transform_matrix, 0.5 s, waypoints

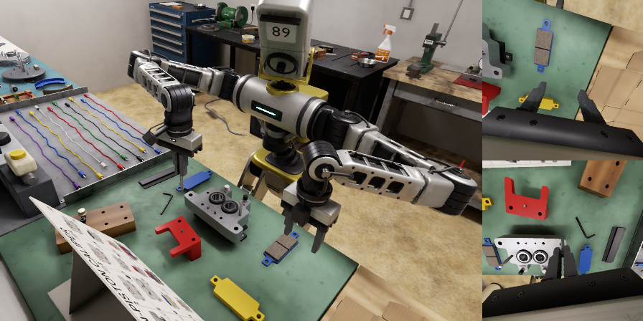R 403 -49 169, 0 -1 -100, 24 -97 1, 6. L 349 310 146, 0 0 -100, -1 100 0, 62. Base. Camera 809 505 664, -63 -54 -56, -67 74 6
right matrix: 0.970 0.242 0.005 0.403 0.242 -0.970 -0.006 -0.049 0.003 0.007 -1.000 0.169; gripper: 0.006
left matrix: -1.000 -0.009 -0.001 0.349 -0.009 1.000 0.001 0.310 0.001 0.001 -1.000 0.146; gripper: 0.062
base: 0.000 0.000 0.000

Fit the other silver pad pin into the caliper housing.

right matrix: 0.967 0.253 -0.003 0.333 0.253 -0.967 -0.005 -0.020 -0.004 0.004 -1.000 0.147; gripper: 0.000
left matrix: -1.000 -0.009 0.000 0.349 -0.009 1.000 0.001 0.310 0.000 0.001 -1.000 0.146
